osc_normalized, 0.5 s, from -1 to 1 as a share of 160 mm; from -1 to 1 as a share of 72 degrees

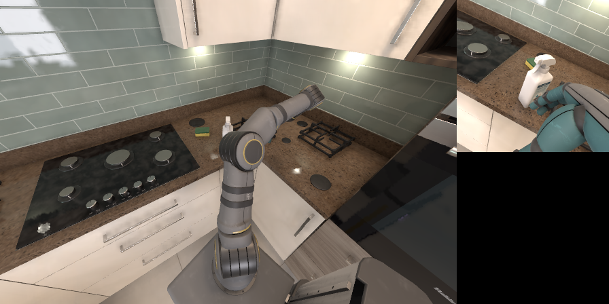R 238 -374 237, 2 41 -91, 95 -28 -10, 70, tips 13 -1 106, 18 81 106, 3 82 105. Base. Head -47 43. Camera -4 97 620, 50 -53 -68, -73 -68 0

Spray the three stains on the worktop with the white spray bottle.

[0.268, -0.171, -0.068, 0.211, -0.048, -0.159, -0.85, 0.000, 0.000, 0.000, 0.000, 0.000, 0.000, 0.000, 0.000, 0.000, 0.000, 0.000, 0.000, 0.000, 0.000]
